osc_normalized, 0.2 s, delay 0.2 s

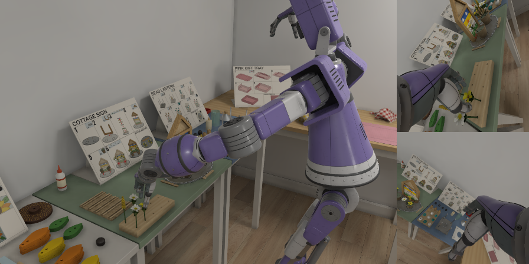R 301 -383 588, 0 0 -100, 100 0 0, 96, tips 15 -12 123, 21 106 124, 4 106 125, -13 107 122. L 464 481 114, 15 14 -98, -71 70 -1, 43, tips 15 -18 125, 24 -75 126, 6 -76 125, -10 -40 66. Base. Camera -223 1258 799, 48 -79 -39, -86 -52 0

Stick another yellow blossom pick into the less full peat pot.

[0.000, 0.000, 0.000, 0.000, 0.000, 0.000, -1.00, 0.000, 0.000, 0.000, 0.000, 0.000, 0.000, 0.000, 0.000, 0.000, 0.000, 0.000, 0.000, -0.001, 0.001, -0.031, 0.000, 0.000, 0.000, 0.11, 0.000, 0.000, 0.000, 0.000, 0.000, 0.000, 0.000, 0.000, 0.000, 0.000, 0.000, 0.000, 0.000, 0.000, 0.000]
